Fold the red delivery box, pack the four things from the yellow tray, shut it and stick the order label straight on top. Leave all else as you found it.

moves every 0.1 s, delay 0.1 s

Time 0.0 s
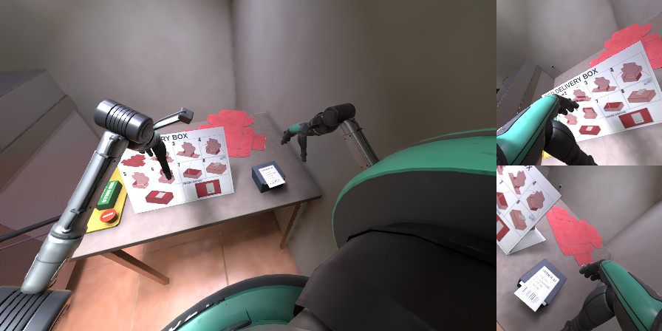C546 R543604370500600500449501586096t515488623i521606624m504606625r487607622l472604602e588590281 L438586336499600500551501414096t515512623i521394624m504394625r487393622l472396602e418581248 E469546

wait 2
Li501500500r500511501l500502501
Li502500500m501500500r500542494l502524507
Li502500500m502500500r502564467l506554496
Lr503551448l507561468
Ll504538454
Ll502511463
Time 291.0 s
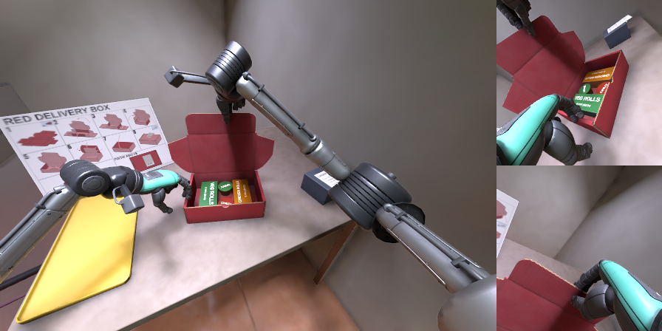C535 R485543371498593537495463593000t516539624i524550625m507551625r490541558l479539553e555553304 L451592332509598515443517419044t515483624i524423625m506424625r490460566l478461560e395583240 E490526

Rr500501498 Lm500490504
hold
Rl500501499
R499501501506500500500
R499502498514500500500
R500504495519500501500
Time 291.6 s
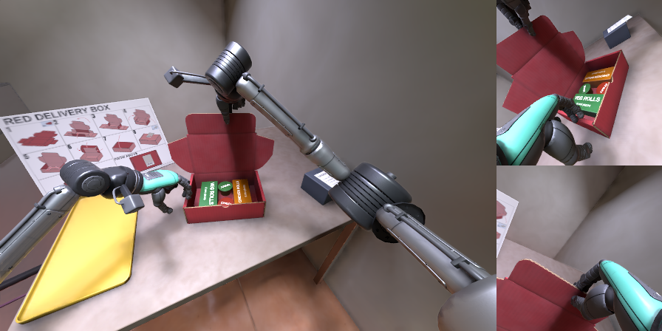C535 R485543371497592540495460592000t515539624i524550625m507551625r490542556l478541551e555554304 L452592332509598515443517419044t515483624i524423625m506424625r490460566l478461560e395583240 E490526

R500505495520500501500e520514495
R500506495520500501500 Lm500490504
R500507494520500501500
R500508493521500501500 L500514501496500501500
R500510493521500500500
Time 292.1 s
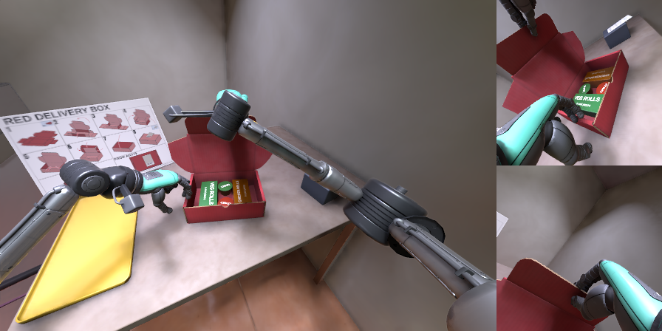C535 R485544367496571570496430571000t515539624i524550626m507551625r490542556l478541551e566563300 L451592332509598515443517419044t515483624i524423625m506424625r490460566l478461560e395583240 E490526

R500511493520500500500
R500513493519500500500e513512492 Lm500489504
R499515493517500500500e511510493
R499516493516500500500
R500518494514500500500
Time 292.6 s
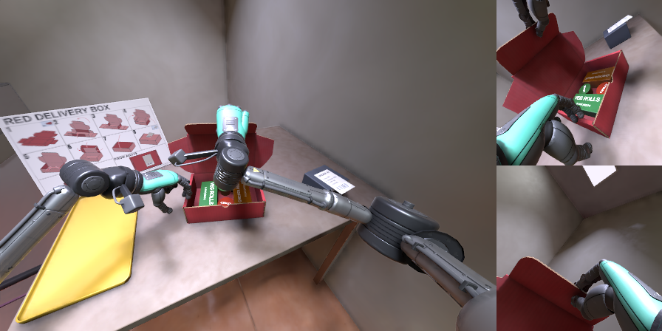C535 R486546363495545589498411545000t515539623i524550626m507551625r490542556l478541551e572569296 L451592332509598515444517419044t515483624i524423625m506424625r490460566l478461560e395583240 E490526

R500520495513500500500
R499522497512501500500
R499523499511501500500i493479489r499501500
R499523500510500499500
R499523502509500499500
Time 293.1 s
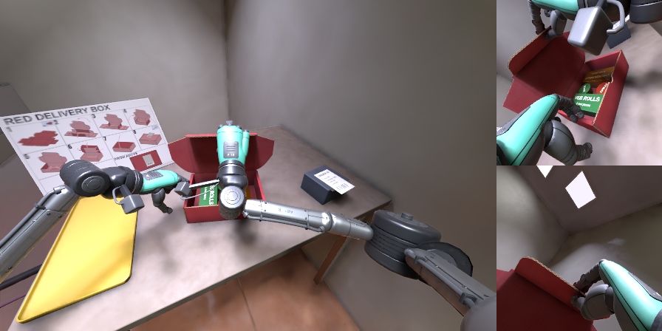C535 R486552359494522597500403522000t515539623i524551626m507551625r490542556l478541551e574574293 L451592333509598515444517419044t515483624i524423625m506423625r490460566l478461560e395583240 E490526

R499524504509500500500e498505497
R499524506509500500500
R499521507507500500500
R499520507505501499500 Lm501491504
R499517507
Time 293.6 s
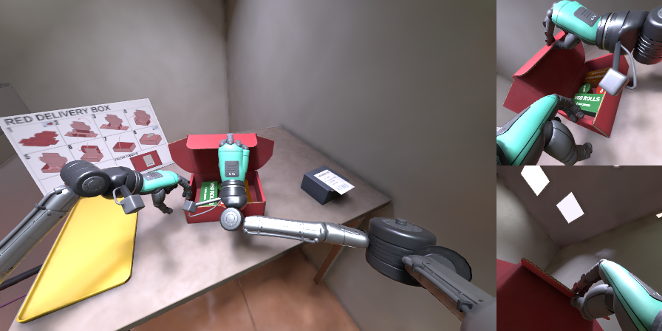C535 R486558359494505600501400505000t515539624i524551626m507552625r490543556l478541551e573576292 L451592333509598515444517419045t515483624i524423625m506423625r490460566l478461560e395583240 E490526

hold
R499513506497500499500i493477488
hold
hold
R498507509488501498500
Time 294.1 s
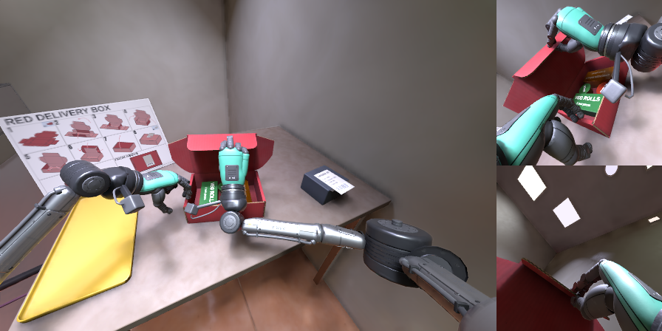C535 R486559359494499600501400499000t516539624i524551626m507552625r490543556l478541551e572577292 L451592333509598515444518419045t515483624i524423625m506423625r490460566l478461560e395583240 E490526

R498501512480501498500 Lm500492503
R498498514477500498500
R498497513477500498500e502492505
R498496514478500498500e499490507
R498496515478500497500e496490507
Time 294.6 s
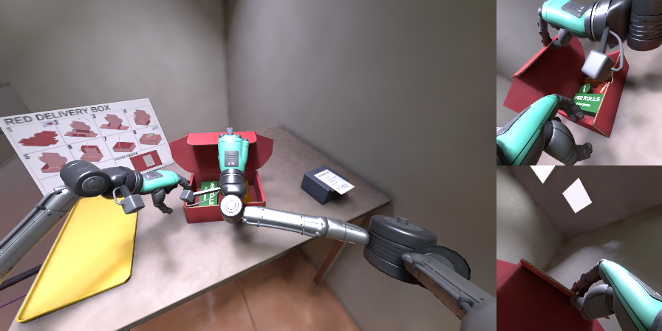C535 R486555363494526596500404526000t516539624i525551626m507552625r490543556l478541551e573573294 L451592333509598515444518419044t515483624i524423625m506423625r490460566l478461560e395583240 E490526

R498496517478500497500e493490507
R497496517479500498500e491488508
R497495519480500498500 Lm500492504
R497495520481500498500
R497495521481500499500
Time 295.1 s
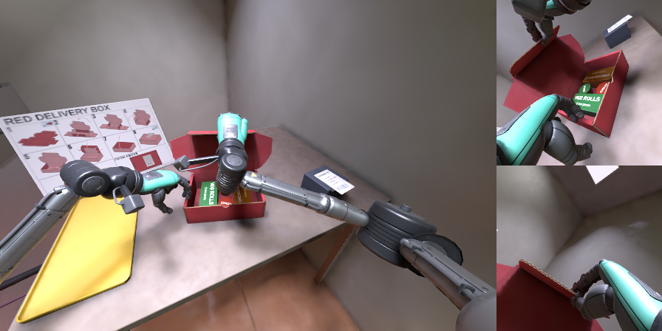C535 R485551369495556583497417556000t515538624i524550625m507551624r490543556l478541551e568567298 L451592333509598515444517419044t515483624i524423625m506423625r490460566l478461560e395583240 E490526

R497495520483501499500i493479489m498483490
R498498514488500499500
hold
hold
hold
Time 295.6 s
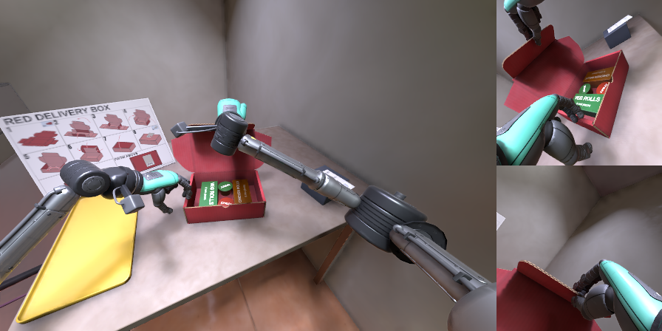C535 R484549374496570571496429570000t515539624i523550625m506551624r490543556l478541551e565564300 L451592333509598515444517419044t515483624i524423625m506424625r490460566l478461560e395583240 E490526

R500504500501501500500t503521491i497489495m500491495
R500504496502501500500t500501500i500499500m500499500
R501504494502500500500t500499500i500501500m500501500
R501505493502500500500t500499500i500502500m499502500
R501505494503500500500t500499500i500503500m500502500
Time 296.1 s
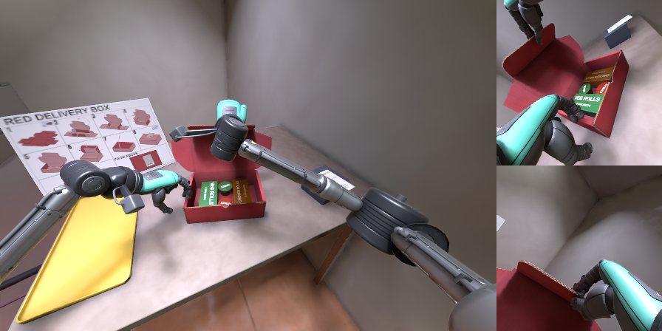C535 R485549371495568574496426567001t515536624i524550626m506552625r490543556l478541551e566565299 L451592333509598515444517419044t515483624i524423625m506424625r490460566l478461560e395583240 E490526

R501504494503500500500t500499499i501507501m500503500
R501503494502500500500t500493499i501514500m500509500r500499502l500499503e505500499
R501503494502501500500t501486499i500521498m500514500r500498506
R501501493503501500500t501483500i500520498m500518500r500499505l501498506
R501500491503500500500t500487501i500516499m500515501l501499504
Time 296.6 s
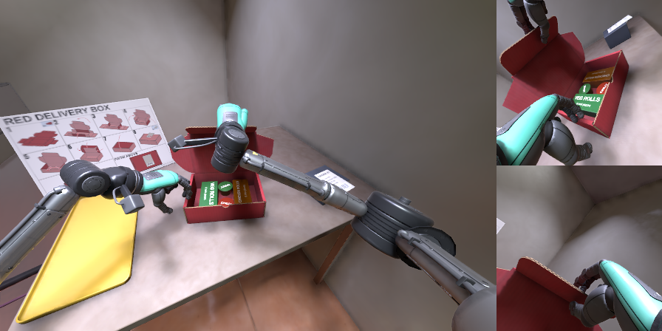C535 R485549366496564577497423564024t515526624i524565625m506564625r490541560l478540553e568566299 L452592332509598515444518419044t515483624i524423625m506424625r490460566l478461560e395583240 E490526

R502498488503500500500t500494501i500507501r500500502l501500502
R502496486502500500500r500500502l500500502
R502493484502500500500l501499502
R502490482r500500502l501499502
R503489480501500500500r500500502l500500502e502496502
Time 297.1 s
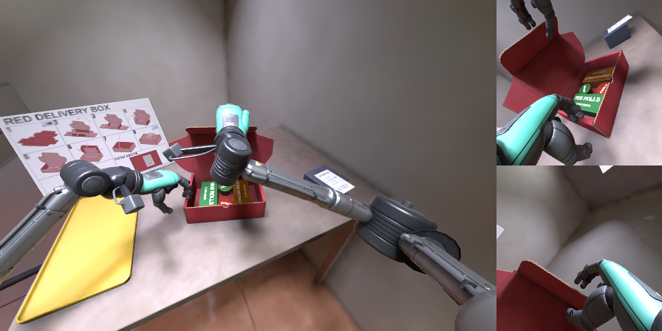C535 R486545357495560580497420560044t515517625i524576626m506576626r490541564l479539558e570567298 L452592332509598515444518419044t515483624i524423625m506424625r490460566l478461560e395583240 E490526

R502489481501500499500
R501494488501500499500r500499501 Lm500491504
hold
Rr500499501l501500500
hold
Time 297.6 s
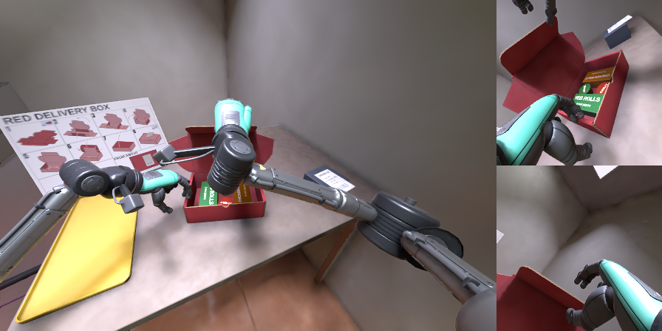C535 R487542351495559581496419558044t515517625i524576626m506576626r490540566l478539560e570566298 L452592332509598515444518419044t515483624i524423625m506424625r490460566l478461560e395583240 E490526

hold
Lm500490504
R499502504
Lm500490505
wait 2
R513502508498493499500 L500508501t500495500i500505500m500503501
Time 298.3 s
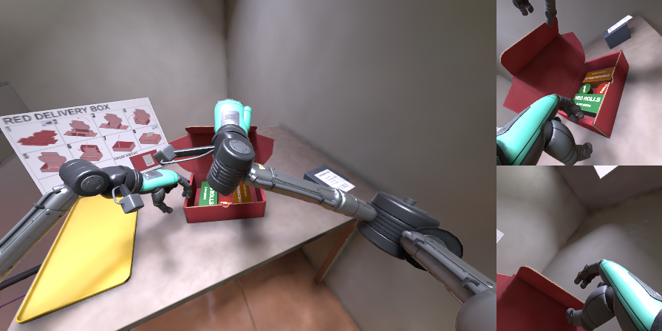C535 R487542351495559581496419558044t515517625i524576626m506576626r490540566l479539560e570566298 L452592332509598515444518419044t515483624i524423625m506424626r490460566l478461560e395583240 E490526

R526503513495486498500 L499503501i500510500m500506500
R535503515494482497500 L500495501t500495500i500507500m500507499
R534501512494481497500e559484475 L501487499498499501500t500496500i500498500m500507499
R533500510495481497500e557478471 L504482498500495500500t500496500m500506499
R532500509495481498500 L509484497500491500500t500496500
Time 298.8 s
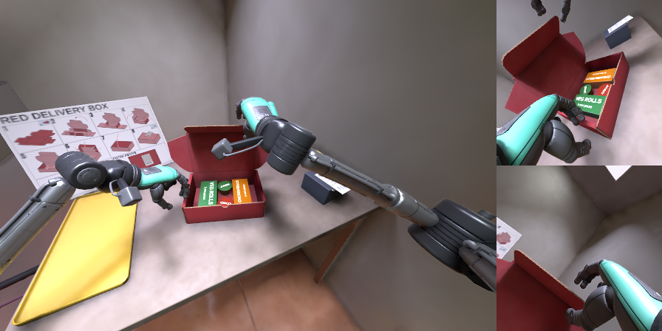C535 R501543356477566571475425561044t515517625i524576626m506576626r490540566l479539560e597560287 L452587331508599513446515418032t515476624i524426625m506432625r490460566l478461560e395581242 E490526

R533502511494481498500 L515492497501486500500i499504500r500500499
R533502513493481497500 L519498498502482500500t501484495i499512498m499507497r500500498l501499498
R532501513494481497500 L520502498502481500500t500499500i500504500m500500501r500500499l501500500
R531501512495482498500 L519501498502482499500i500503501m500499501
R529502512495484499500 L518501498502483499500t500494499i500503500m500503500r500500499l500500499
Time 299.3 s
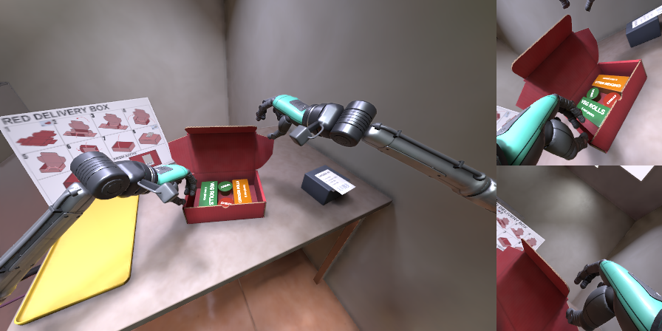C535 R516545362460575553451434556044t515517625i524576626m506576626r490540566l479539560e614548274 L461585331505598517472518406022t515470624i524432625m506435625r490460565l479461559e400585245 E490526

R527503513495486499500 L518501497502483499500t500503501i500502500m500499500r500500501l499500500
R525508516496485498500e498505502 L520502498501483500500l500500501
R523516521497484498500 L524504500500482500500l500500501
R520526526498484499500 L528506502499483500500
R517533531499485499500 L530507503498484500500
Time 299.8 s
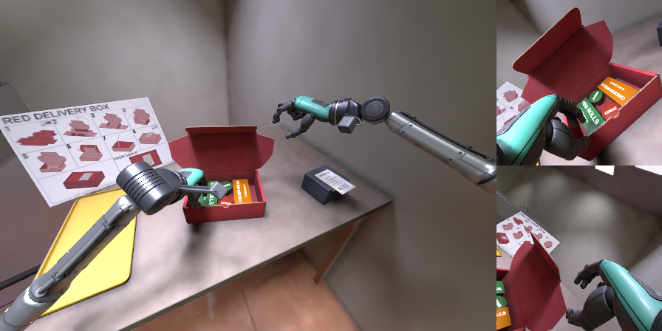C535 R529551371450579536436438545044t515517625i524576626m506576626r490540566l479539560e612550275 L472587330500598520502520402023t515473625i524434625m506434625r490460566l479461560e413589253 E490526

R515539534499485499500 L525506503498488500500
R514542536500486499500 L514503502
R513545534500487499500
R511547529500489499500
R508549521500492499500
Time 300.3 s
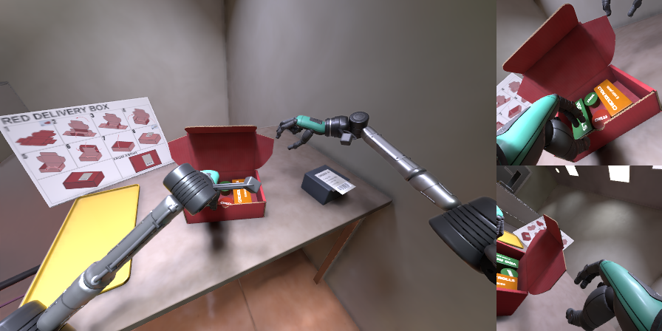C535 R535572387443579521426439529044t515517625i524576626m506576626r490540566l479539560e592559291 L479588331498598518512518402024t515473625i524434625m506434625r490460566l479461560e421589258 E490526

R505553512
R503546505
R502526501500500499500
hold
hold
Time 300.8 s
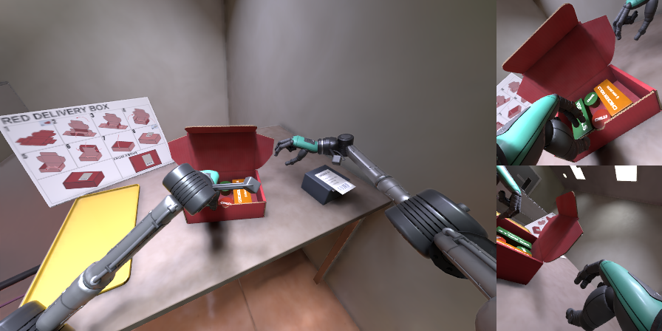C535 R536589390442579519425439525044t515517625i524576626m506576626r490540566l479539560e582561295 L478588331498598518512518402024t515473625i524434625m506434625r490460566l479461560e420589258 E490526

hold
hold
hold
R501499499
R502499498
R501499498
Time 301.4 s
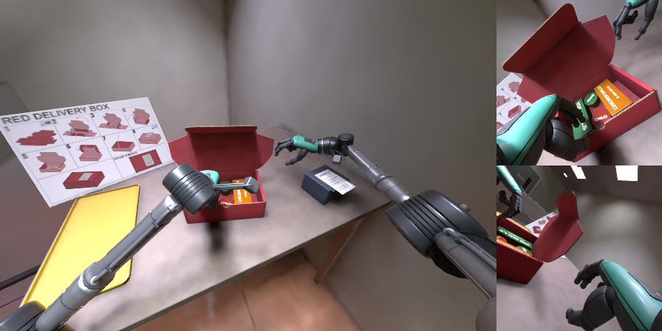C535 R537589390443580519424440526044t515517625i524576626m506576626r490540566l479539560e583561295 L478588331498598518512518402024t515473625i524434625m506434625r490460566l479461560e420589258 E490526

hold
hold
hold
L500505499
L500511499499500500500
L500515499
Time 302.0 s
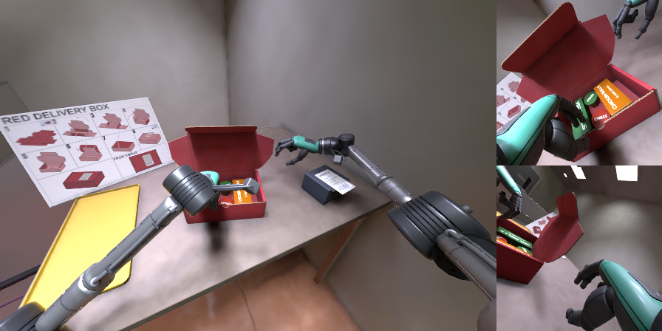C535 R537589389443580519425440526044t515517625i524576626m506576626r490540566l479539560e583562294 L478589331498598518512518402024t515473625i524434625m506434625r490460566l479461560e420589257 E490526

L500514500
L500514500
L500513500
L500508499
hold
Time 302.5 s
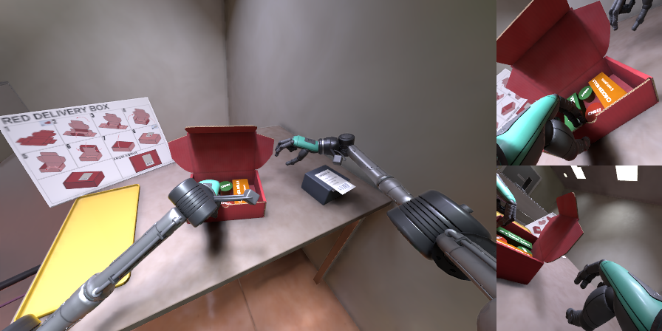C535 R537589389443580519425440526044t515517625i524576626m506576626r490540566l479539560e583562294 L478597331498599517512517402024t515473625i524434625m506434625r490460566l479461560e419592254 E490526

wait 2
Lt500493500i500504500m500505500
hold
Li500505500m500505500
L500500500t500495500i500505500m500505500
Lt500495500i500505500m500505500
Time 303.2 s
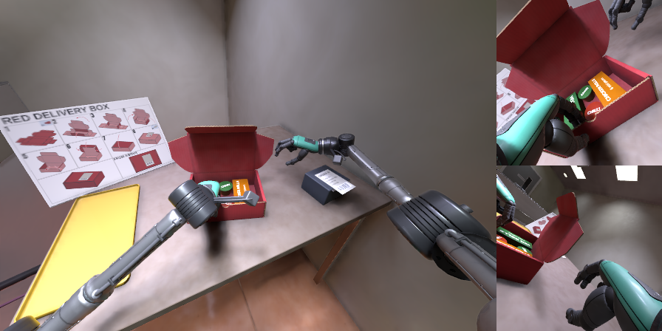C535 R537589389443580519425440526044t515517625i524576626m506576626r490540566l479539560e583562295 L478597331498599517512517402012t515466625i524438625m506439625r490460566l479461560e419592254 E490526

Lt500495500i500505500m500505500
Lt500495500i500505500m500505500
Li500505500m500505500
Lt500500499i500505500m500505500
Lt500490497i499503499m500504498r500500499
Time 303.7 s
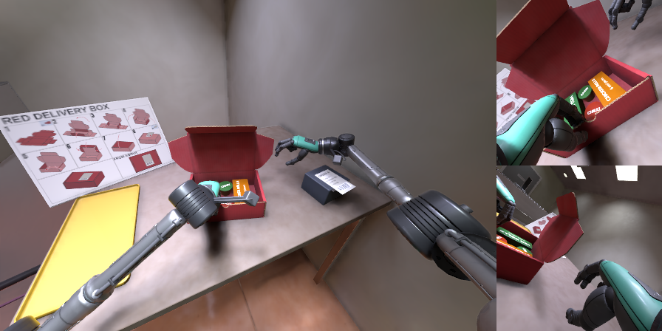C535 R537589389443580519425440526044t515517625i524576626m506576626r490540566l479539560e583562295 L478597331498599517512517402001t515461625i524446626m506446626r490460566l479461560e419592254 E490526

Lt503473488i497510495m499510493r500500497l500500498
Lt505460478i496516491m498516489l501500497
Lt506458475i496519490m498519488r500500497
Lt506460476r500500497l501499497
Lr500500497
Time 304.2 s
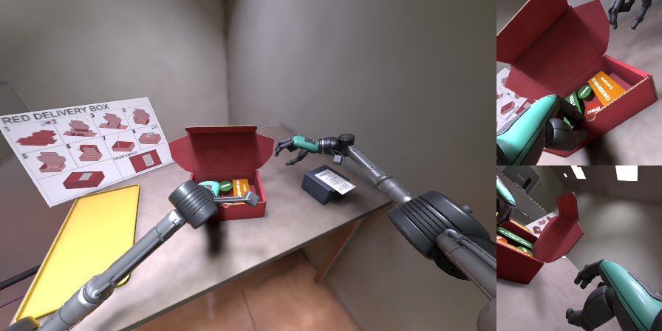C535 R537589389443580519425440526044t515517625i524576626m506576626r490540566l479539560e583562295 L478597331498599517512517402000t515458624i524447625m507447625r490460563l479461557e419592253 E490526

Lr500500497l500500498
Lr500500497l500500498
L499498501
Lm498520488r500499497l500499498
hold
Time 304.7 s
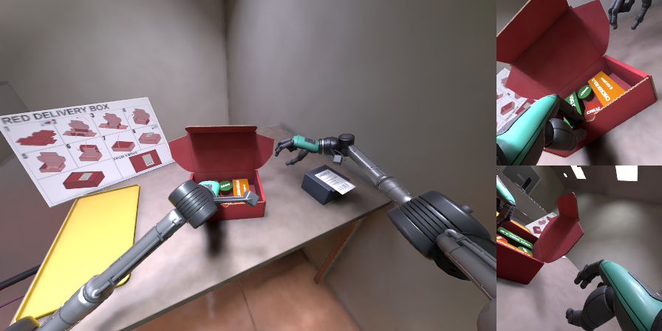C535 R537589389443580519425440526044t515517625i524576626m506576626r490540566l479539560e583562294 L478597331498599517512517402000t515458624i522446625m506446625r490460558l479460553e419592254 E490526

hold
L500500500m498520487r499499499l500499498
L500503500
L500506499
L500508499r500498499
R500500500 L500509499
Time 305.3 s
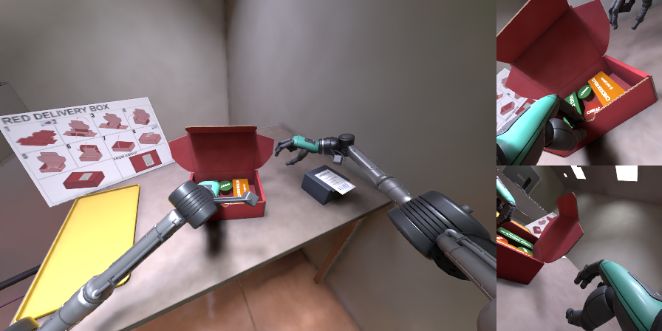C535 R537589389443580519425440526044t515517625i524576626m506576626r490540566l479539560e583562295 L478597331498598518512518402000t515458624i522446625m506446625r490459556l478459551e419592253 E490526

L500510500
L500511500
hold
Lm498519489
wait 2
R490500499e506501497
R481500497e507504495 L500512500
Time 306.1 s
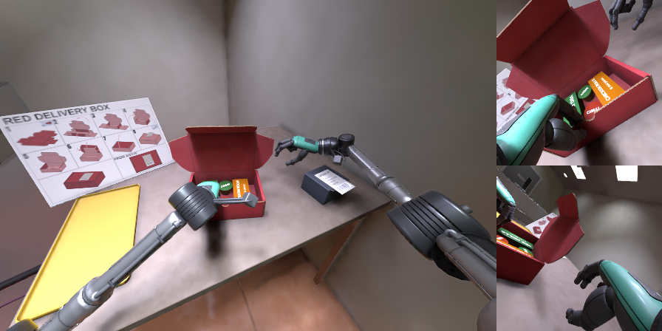C535 R537589389443580519425440526044t515517625i524576626m506576626r490540566l479539560e584562295 L478598331499598518512519402000t515457624i522446625m507446625r490457556l478459551e419593253 E490526

R476501496
R476500496 L500511500
R476500496
R478500497
R485500498
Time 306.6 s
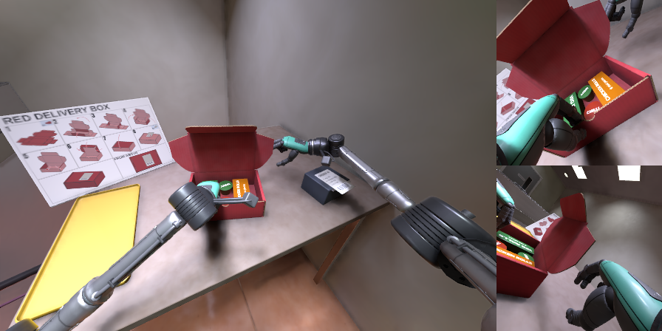C535 R525589387443580519424440526044t515517625i524576626m506576626r490540566l479539560e585565293 L478598331499598519512519402000t515457624i522446625m507446625r490457556l478459551e419592253 E490526

hold
hold
hold
hold
R500501502
R499502503
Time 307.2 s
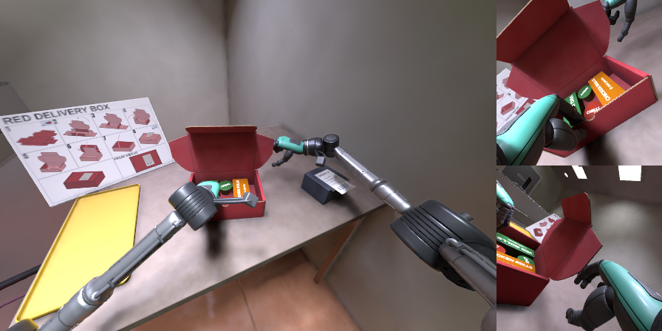C535 R522589386443580519425440526044t515517625i524576626m506576626r490540566l479539560e585565293 L478598331499598519512519402000t515457624i522446625m507446625r490457556l478459551e419592253 E490526

hold
hold
hold
R501501495500501500500
R502501488
